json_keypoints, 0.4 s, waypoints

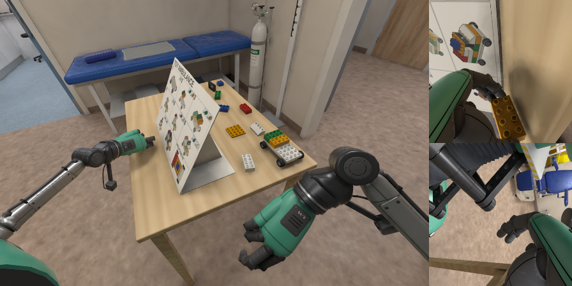R 331 19 88, 14 45 -88, -96 30 0, 76, tips 15 1 124, 24 92 125, 6 92 125, -10 40 66, -21 39 60. L 554 510 29, 64 54 -55, -64 77 0, 58, tips 16 -10 125, 24 -83 125, 7 -83 125, -10 -40 62, -21 -39 56. Base. Head 20 32. Camera 174 31 490, 68 29 -68, 34 -94 -7
{"right": {"points": [313.7, -34.5, 194.3, 376.6, 5.2, 88.7, 285.1, 33.7, 88.3], "thumb": [14.5, 1.1, 123.9], "index": [23.8, 92.1, 125.2], "middle": [6.1, 91.7, 125.2], "ring": [-9.5, 40.1, 66.2], "little": [-21.5, 39.3, 59.6]}, "left": {"points": [477.8, 445.8, 95.0, 529.5, 539.9, 28.8, 579.4, 480.2, 28.6], "thumb": [15.6, -10.0, 124.6], "index": [23.6, -82.8, 125.4], "middle": [6.5, -82.8, 125.1], "ring": [-9.9, -39.9, 62.4], "little": [-21.0, -39.1, 56.4]}, "base": [0.0, 0.0, 0.000], "head": [0.349, 0.550]}

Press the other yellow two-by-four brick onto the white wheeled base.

{"right": {"points": [313.8, -34.5, 194.2, 376.9, 5.3, 88.6, 285.2, 33.8, 88.2], "thumb": [14.6, 1.2, 123.9], "index": [23.9, 92.3, 125.2], "middle": [6.1, 92.4, 125.1], "ring": [-9.5, 40.1, 66.4], "little": [-21.4, 39.6, 58.9]}, "left": {"points": [477.5, 445.7, 122.7, 534.1, 534.2, 56.6, 574.4, 485.9, 56.4], "thumb": [17.4, -39.7, 119.6], "index": [22.5, -67.0, 123.5], "middle": [6.4, -66.9, 121.4], "ring": [-9.8, -40.0, 58.6], "little": [-20.3, -40.1, 53.6]}, "base": [0.0, -0.1, 0.000], "head": [0.347, 0.552]}
